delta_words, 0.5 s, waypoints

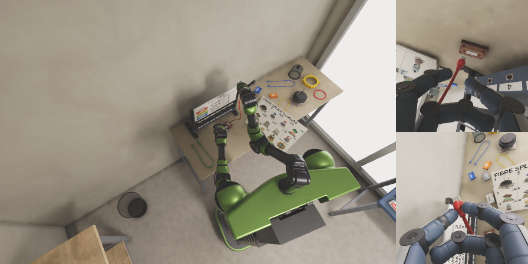R 265 1153 898, 29 70 65, 62 38 -69, 0, tips 0 -14 147, 12 8 143, -12 -22 97. L 152 1575 834, 48 70 53, -83 17 53, 0, tips 0 12 146, 12 -21 146, -12 21 97. Base. Camera 2552, -4 89 45, 100 5 0

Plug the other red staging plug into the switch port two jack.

R right 0 tipaway 1 open 1t500514495i500478487m500500499 L right 4 down 3 away 2 tipaway 0t500500500i500500500m500500500 B500500500
